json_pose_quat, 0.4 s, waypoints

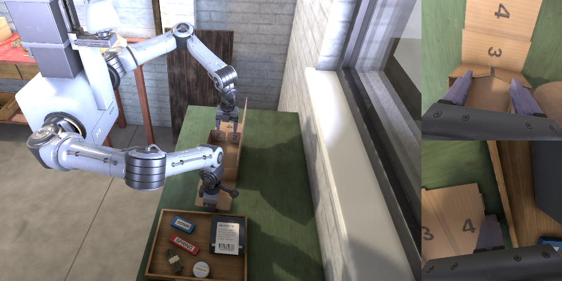R 506 -143 12, -1 0 -100, -7 -100 1, 0. L 532 261 84, 0 -1 -100, 100 -8 0, 70. Base. Camera 586 -842 1000, -9 74 -67, 99 11 0
{"right": {"position": [0.506, -0.143, 0.012], "rotation": [0.003, 0.999, -0.035, -0.003], "gripper": 0.000}, "left": {"position": [0.532, 0.261, 0.084], "rotation": [0.003, 0.734, 0.679, -0.001], "gripper": 0.070}, "base": [0.000, 0.000, 0.000]}

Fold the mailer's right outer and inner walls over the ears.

{"right": {"position": [0.505, -0.135, 0.028], "rotation": [0.000, 0.999, -0.035, -0.002]}, "left": {"position": [0.528, 0.260, 0.073], "rotation": [0.000, 0.734, 0.679, -0.003], "gripper": 0.071}}
